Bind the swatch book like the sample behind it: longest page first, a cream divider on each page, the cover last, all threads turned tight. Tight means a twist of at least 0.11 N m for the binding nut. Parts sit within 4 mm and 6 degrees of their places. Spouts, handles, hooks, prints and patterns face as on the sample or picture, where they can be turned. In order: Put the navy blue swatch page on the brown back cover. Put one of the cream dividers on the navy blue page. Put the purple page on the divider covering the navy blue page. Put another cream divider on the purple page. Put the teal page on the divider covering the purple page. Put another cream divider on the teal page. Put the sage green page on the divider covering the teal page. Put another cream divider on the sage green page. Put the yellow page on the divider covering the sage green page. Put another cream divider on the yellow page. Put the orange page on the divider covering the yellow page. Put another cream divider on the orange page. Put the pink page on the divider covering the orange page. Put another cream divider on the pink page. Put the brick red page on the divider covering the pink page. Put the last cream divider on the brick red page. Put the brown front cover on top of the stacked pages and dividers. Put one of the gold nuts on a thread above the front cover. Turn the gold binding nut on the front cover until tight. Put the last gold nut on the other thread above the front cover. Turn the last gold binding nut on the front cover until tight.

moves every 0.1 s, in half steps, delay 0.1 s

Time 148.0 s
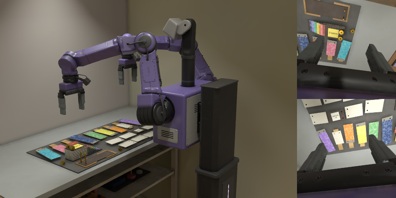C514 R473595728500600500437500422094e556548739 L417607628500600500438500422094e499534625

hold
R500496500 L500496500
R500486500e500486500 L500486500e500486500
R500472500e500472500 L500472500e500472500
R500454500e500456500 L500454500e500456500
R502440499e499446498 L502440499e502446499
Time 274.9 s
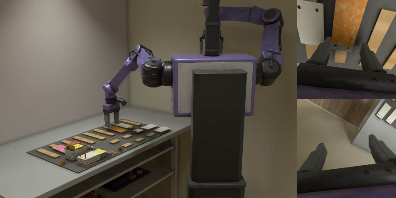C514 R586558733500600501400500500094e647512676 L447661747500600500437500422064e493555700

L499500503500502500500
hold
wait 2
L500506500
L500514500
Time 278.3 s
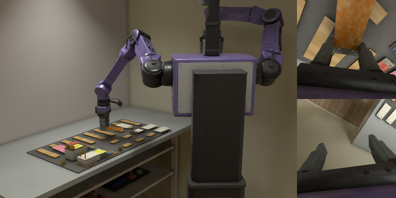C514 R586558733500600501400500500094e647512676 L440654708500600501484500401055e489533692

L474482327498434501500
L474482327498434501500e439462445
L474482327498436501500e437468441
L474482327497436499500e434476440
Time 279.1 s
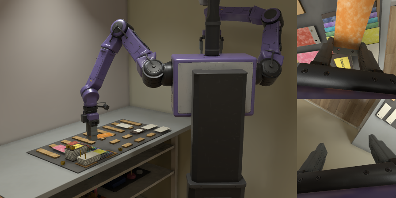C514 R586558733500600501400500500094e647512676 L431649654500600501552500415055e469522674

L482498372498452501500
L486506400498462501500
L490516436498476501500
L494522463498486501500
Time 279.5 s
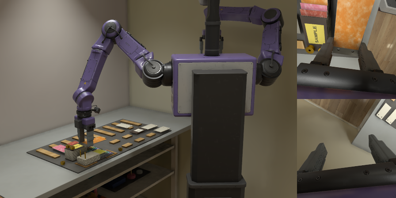C514 R586558733500600501400500500094e647512676 L428648634500600500572500431055e460523666

L497522484
L499516494
hold
hold
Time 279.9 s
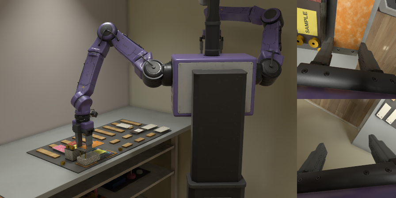C514 R586558733500600501400500500094e647512676 L427651628500600500578500437055e456525663

hold
hold
L501502502
L501506502
L500508500
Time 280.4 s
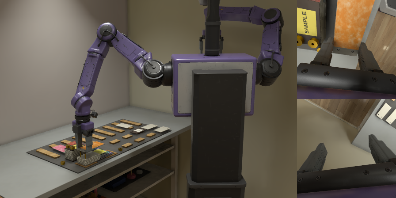C514 R586558733500600501400500500094e647512676 L427652628500600500578500437055e456526663

L500510500
L500510500
L500512500
L500512500
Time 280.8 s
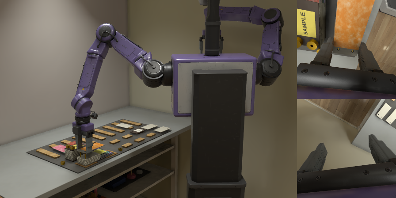C514 R586558733500600501400500500094e647512676 L427653628500600500578500437055e455526662

L500514500
L500514500
L500514500
L500514500
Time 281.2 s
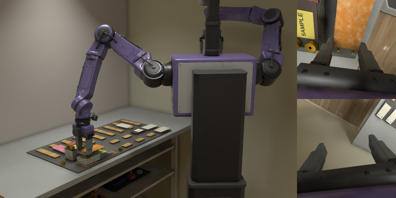C514 R586558733500600501400500500094e647512676 L427655628500600500578500437055e453528662

L500514500
L500514500
L500514500
L500514500
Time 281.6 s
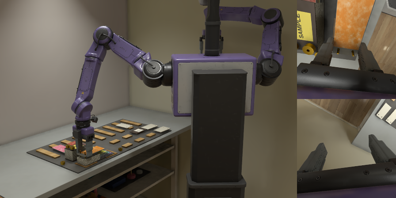C514 R586558733500600501400500500094e647512676 L427658628500600500578500437055e452529661

L500514500
L502512499500500500510
L502508499500500500509
hold
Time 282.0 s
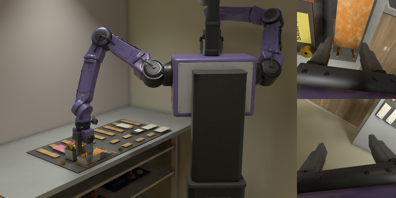C514 R586558733500600501400500500094e647512676 L427660628500600500578500437062e450530660

hold
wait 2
L500488500
L500474500
L500450500
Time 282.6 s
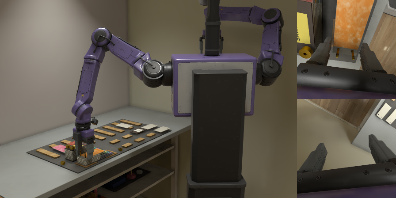C514 R586558733500600501400500500094e647512676 L427660628500600500578500437064e450530659

L502434504e545462530
L506432517500506500500e552462535
L512444534500512500500e555466538
L520466566500522500500e556472540
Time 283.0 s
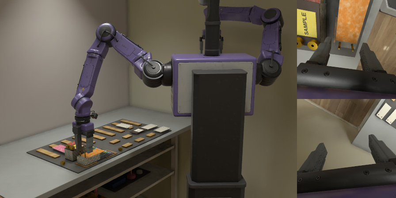C514 R586558733500600501400500500094e647512676 L427653628500600500578500437064e456525663

L527484596500532500500e561476545
L536494629500544500500e570480551
L544498650500552500500e580484558
L548500665500556500500e588492560
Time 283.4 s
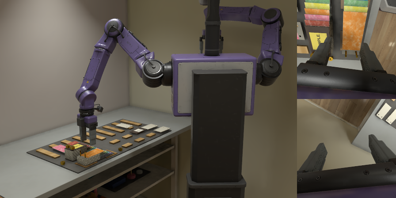C514 R586558733500600501400500500094e647512676 L431647641499600500567500426064e465521670

L552504668499558498500e590500560
L553510670501558497500e587510559
L553514670501558497500e584520558
L554520671502558499500e581528555
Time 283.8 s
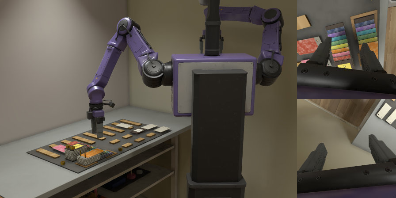C514 R586558733500600501400500500094e647512676 L438648667499600499542500409064e480520680

L555524671502558499500e577536552
L556526672502558499500e572542550
L557526670502558499500e568548546
L557526670502558499500e562554542
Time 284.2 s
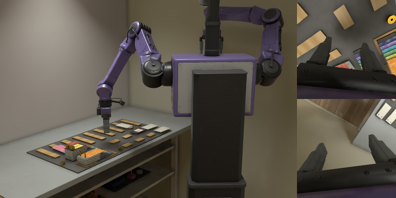C514 R586558733500600501400500500094e647512676 L445650690500600499516499401064e492526688

L559528669502558499500
L559528669502558499500
L559526669502558499500
L557526665502556499500
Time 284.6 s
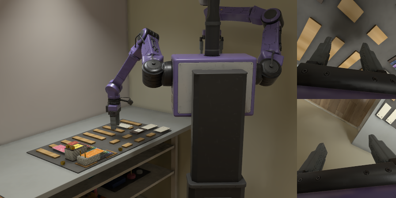C514 R586558733500600501400500500094e647512676 L454655716500600500484500401064e502535695

L557526659500554500500e522584529
L550524640500548500500e515582524
L541520616501540502500
L529516581503528501500
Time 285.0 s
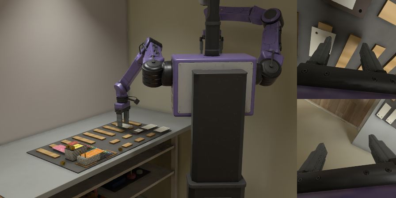C514 R586558733500600501400500500094e647512676 L464659744500600499452499412064e506547700

L517510551503518501500
L507506525502510499500
L501502511
hold
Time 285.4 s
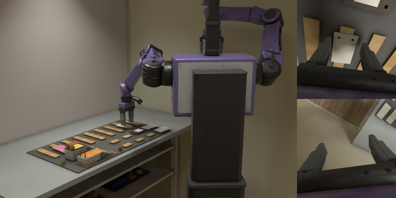C514 R586558733500600501400500500094e647512676 L468662755500600499441499419064e506554701

hold
hold
L500506500
L500512500
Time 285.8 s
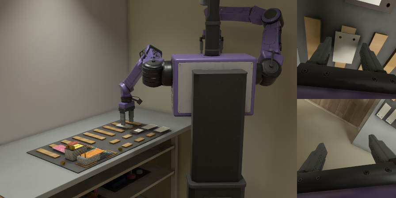C514 R586558733500600501400500500094e647512676 L468662756500600500441500419064e505555701

L500522500
L500528500
L500524500
L500516500
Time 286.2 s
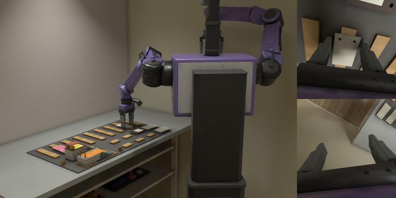C514 R586558733500600501400500500094e647512676 L468665756500600500441500419064e505557701

L500508500
hold
hold
L500500500500500500484
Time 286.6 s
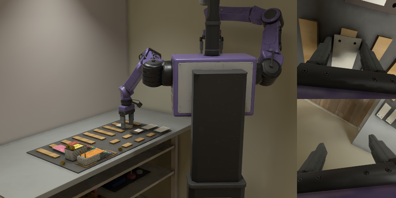C514 R586558733500600501400500500094e647512676 L468667756500600500441500419064e504558702

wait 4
L500500500500500500492
hold
hold
L500490500
L499478498
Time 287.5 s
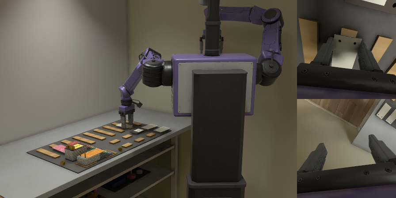C514 R586558733500600501400500500094e647512676 L468667756500600500441500419055e504559702

L498462492500502500500
L495452480500506500500
L488456455500516500500
L478466429500526500500
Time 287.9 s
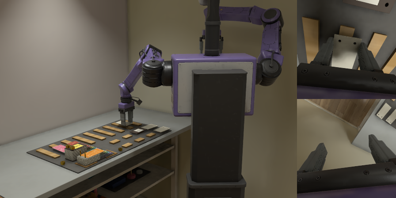C514 R586558733500600501400500500094e647512676 L468661754500600500439500420055e505554701

L467476396500538500500e492424479
L457480370500546500500e479420474
L452482350498552501500
L450482340498556501500
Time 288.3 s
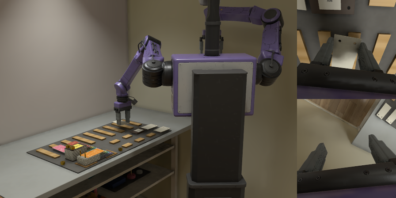C514 R586558733500600501400500500094e647512676 L462657739500600501425501434055e504543698

L449484334498560501500
L449484334498560501500
L448484332497560499500
L448484332497560499500e401438425
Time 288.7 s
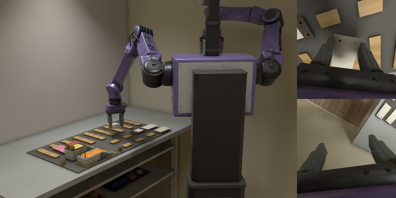C514 R586558733500600501400500500094e647512676 L454654714499600501408500460055e494529691

L449484334497560499500e398446413
L449484334498560501500e400452403
L449484334498560501500e403460393
L451486333500560500500e411466385
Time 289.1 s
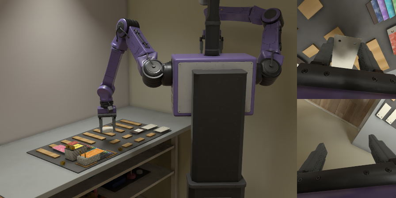C514 R586558733500600501400500500094e647512676 L446652688500600500400500491055e477520678

L450486331500560500500e421472378
L450486331498560501500e432478373
L448486332498560501500e444482371
L449486334498560501500e456486373
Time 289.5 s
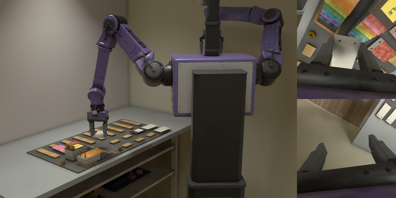C514 R586558733500600501400500500094e647512676 L438649662500600501403500524055e464514659

L450488340498556501500e467494396
L455494351498552501500e477502431
L461502375496544502500e479510464
L468510403496534502500e479518483
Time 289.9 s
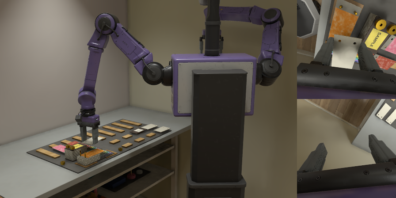C514 R586558733500600501400500500094e647512676 L431648638501600501414500551055e457513641

L477516436496522502500e479520492
L486520465498514501500e480520496
L492518484e484516499
L497512493e489512501
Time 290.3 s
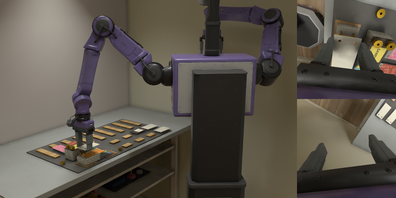C514 R586558733500600501400500500094e647512676 L427650628500600500421500562055e454516638

hold
L499502498
hold
hold
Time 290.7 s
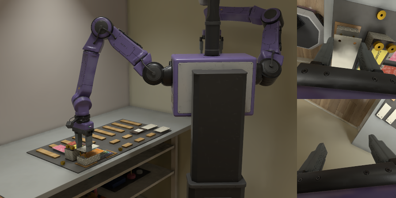C514 R586558733500600501400500500094e647512676 L427652628500600500422500563055e453517638

L500500500
L500504500
L500506500
L500508500
L500510500
L500512500
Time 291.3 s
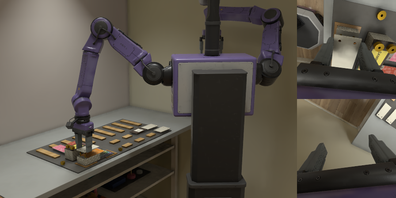C514 R586558733500600501400500500094e647512676 L427652628500600500422500563055e452518638

L500514500
L500514500
L501516502e489512501
L503516501e490512502
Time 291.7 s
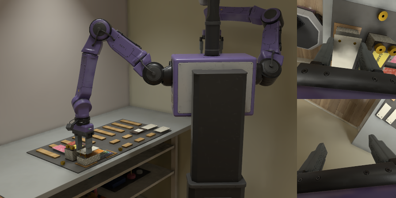C514 R586558733500600501400500500094e647512676 L427654628500600500422500562055e451519637

L502516499e490514502
L500514500e491512500
L500514500e490512498
L500514500e490512498
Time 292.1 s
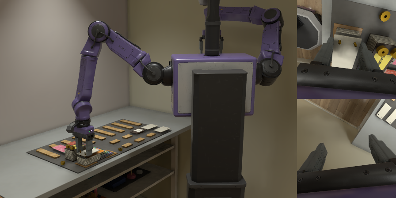C514 R586558733500600501400500500094e647512676 L427657628500600500422500562055e449521638

L500514500e490512498
L500510500e493510499
hold
hold
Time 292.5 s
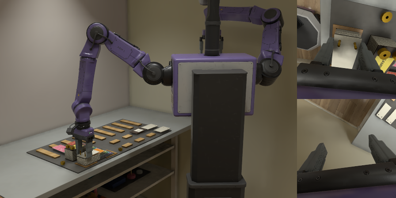C514 R586558733500600501400500500094e647512676 L427659628500600500422500562055e448523637

hold
hold
L500500500500500500510
L500500500500500500509
hold
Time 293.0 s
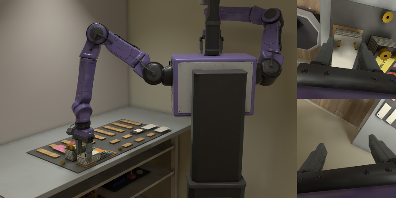C514 R586558733500600501400500500094e647512676 L427659628500600500422500563055e447523637

hold
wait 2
L500488500
L500474500
L500452500500498500500
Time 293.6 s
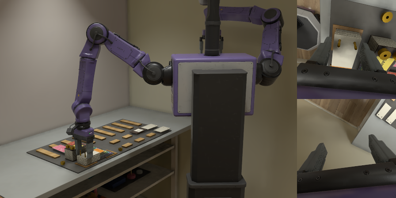C514 R586558733500600501400500500094e647512676 L427659628500600500422500562064e448523637

L499434503500496500500
L493436512500486500500
L484450523500472500500
L468472539500450500500
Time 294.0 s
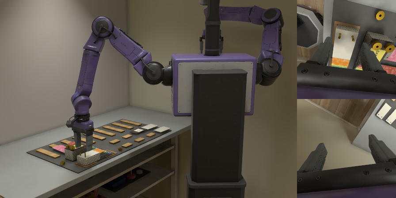C514 R586558733500600501400500500094e647512676 L427650628500600500420500559064e453517641

L455486554500430500500
L444496568500412500500e509530591
L437500578502402499500e511540594
L433500584502394499500
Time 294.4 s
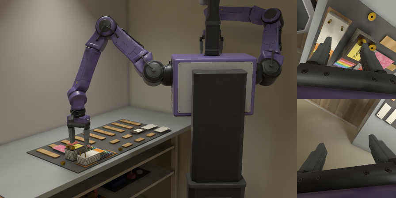C514 R586558733500600501400500500094e647512676 L420647637500600499403500526064e456517651

L432500585502392499500
L432504585500390500500
L433510584501392502500
L439528577501400502500
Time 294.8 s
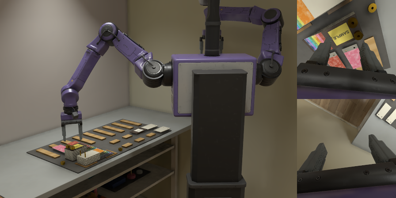C514 R586558733500600501400500500094e647512676 L409647650500600500405500469064e458525665

L445546567501412502500
L459562550502432499500
L472570535502452499500e475570516
L482562519e477556508
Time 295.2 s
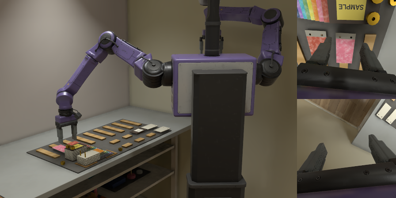C514 R586558733500600501400500500094e647512676 L401654660500600500428500430064e456535672

L491546509501486502500e485538505
L496526502
L500512500
hold
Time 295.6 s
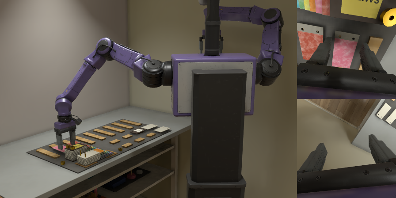C514 R586558733500600501400500500094e647512676 L399661662500600500435500424064e453543673

hold
hold
L500506500
L500514500
L500522500
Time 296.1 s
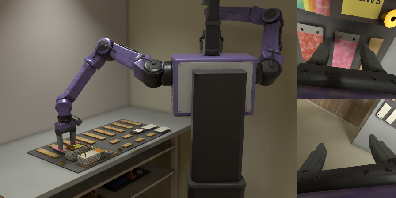C514 R586558733500600501400500500094e647512676 L399662662500600500435500424064e453543673

L500528500
L500524500
L502518499
L502510499
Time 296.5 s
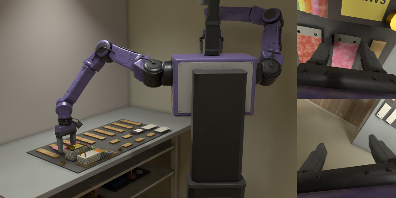C514 R586558733500600501400500500094e647512676 L399665662500600500435500424064e451546673

hold
hold
L500500500500500500484
hold
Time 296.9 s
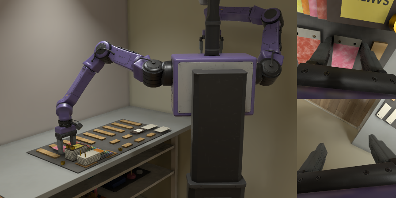C514 R586558733500600501400500500094e647512676 L399667662500600500435500424064e451547672

hold
hold
L500500500500500500492
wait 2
L500488500
L500472500500502500500
L505444496500506500500
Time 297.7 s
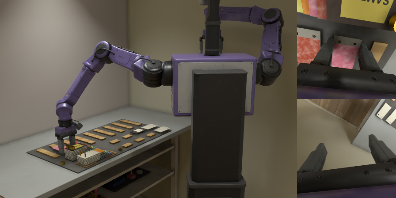C514 R586558733500600501400500500094e647512676 L399667662500600500435500424055e451547672

L510420489500514500500
L521408475500532500500
L534408460500550500500e536420488
L545430441499572498500
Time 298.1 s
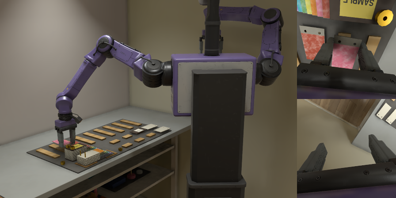C514 R586558733500600501400500500094e647512676 L400657661500600500430500429055e454538672

L557452429499588498500
L564476419499600498500
L567490416500606500500
L568498415498608501500
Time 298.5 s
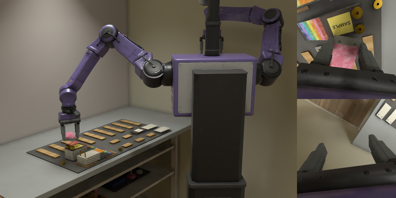C514 R586558733500600501400500500094e647512676 L407648652500600500409500458055e458527667

L569500417498608501500e493456424
L568500419497604499500e492462422
L566500423499600498500e493466419
L555502434499586498500e494474426
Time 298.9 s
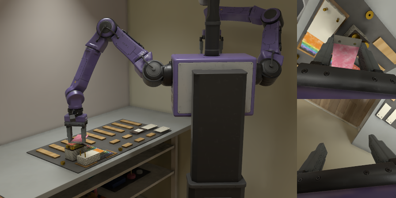C514 R586558733500600501400500500094e647512676 L418647638499600500402499521055e457519654

L544504448500568500500e495482438
L529512467500546500500e492496455
L518522481500526500500e486508469
L507528492e481516478
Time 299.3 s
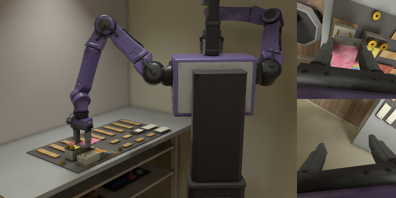C514 R586558733500600501400500500094e647512676 L426647629500600500418500558055e456515644

L503526496
L499518498
hold
hold
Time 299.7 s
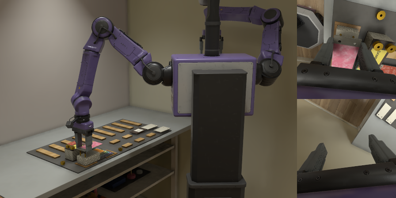C514 R586558733500600501400500500094e647512676 L427652628500600500421500562055e453518641

hold
hold
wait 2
L500502500
L500506500
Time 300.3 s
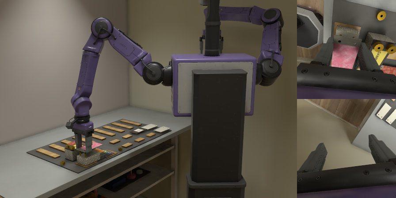C514 R586558733500600501400500500094e647512676 L427652627500600500421500562055e452518640

L500508500
L500510500
L500512500
L500512500
